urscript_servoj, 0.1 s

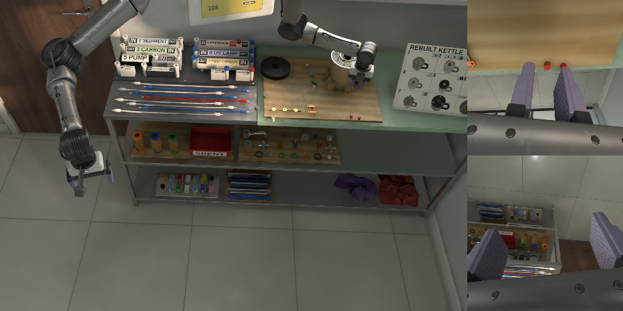R joints 33 62 -36 82 67 -87 8, 490 -539 365, 0 0 -100, 0 -100 0, 94. L joints -23 8 53 96 23 -88 98, 110 567 153, 0 0 -100, 52 86 0, 25. Torso joints 694. Base. Camera 1278 -337 1456, -57 17 -80, 26 97 2
servoj([0.5774, 1.0871, -0.6279, 1.4273, 1.1724, -1.5204, 0.1445]) # right
rq_move(0) # right
servoj([-0.3997, 0.1336, 0.9260, 1.6806, 0.3937, -1.5370, 1.7128]) # left
rq_move(186) # left
set_torso([0.694])
set_base([0.000, 0.000, 0.0000])

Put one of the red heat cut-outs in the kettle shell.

servoj([-0.3098, 0.1303, 0.8554, 1.5522, 0.3185, -1.4442, 1.7379]) # left
